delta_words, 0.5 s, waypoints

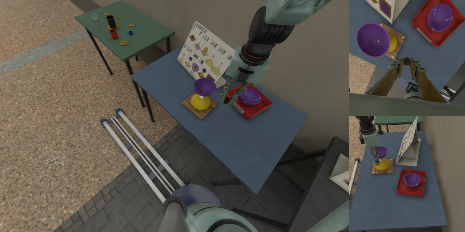R 271 542 405, 1 100 1, 90 0 -44, 24. Camera 758, 0 88 48, 100 0 0

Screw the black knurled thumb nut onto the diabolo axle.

R left 66 up 29 away 76 tipnear 1 ccw 10 close 24
